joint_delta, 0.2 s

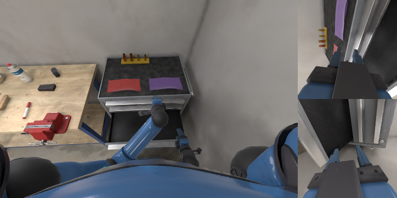R joints 0 -46 117 -1 -15 -89, 319 -218 865, 83 -1 -56, 56 0 83, 54. L joints -51 4 116 -39 -83 -47, 483 -61 1044, 80 0 -60, -60 0 -80, 38. Torso joints 744. Base. Camera 100 -4 1657, 54 -2 -84, -5 -100 0

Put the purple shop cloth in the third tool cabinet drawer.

R501549579509322493500 L501500500501500500500 B500500500
